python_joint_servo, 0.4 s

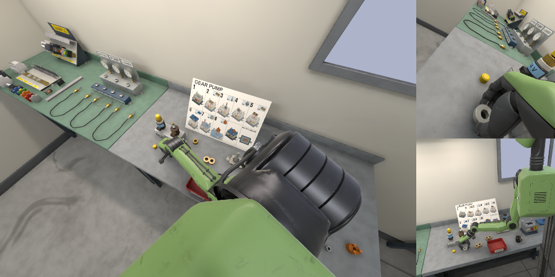R joints 8 -1 81 -52 -1, 535 -146 897, -1 0 -100, 100 2 -1, 30, tips 15 24 124, 24 69 125, 6 70 125, -10 43 56. Torso joints 917. Head -43 58. Camera 101 -48 1658, 39 -36 -84, -68 -73 0
arm.servo_j([0.145, -0.015, 1.406, -0.912, -0.020])
arm.gripper.move(0.030)
arm.move_thumb(0.015, 0.024, 0.124)
arm.move_index(0.024, 0.069, 0.125)
arm.move_middle(0.006, 0.070, 0.125)
arm.move_ring(-0.010, 0.043, 0.056)
torso.move(0.917)
head.move(-0.750, 1.006)

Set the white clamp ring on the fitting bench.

arm.servo_j([0.149, -0.013, 1.387, -0.895, -0.019])
arm.gripper.move(0.039)
arm.move_thumb(0.015, 0.019, 0.124)
arm.move_index(0.024, 0.074, 0.125)
arm.move_middle(0.006, 0.074, 0.125)
head.move(-0.748, 1.006)
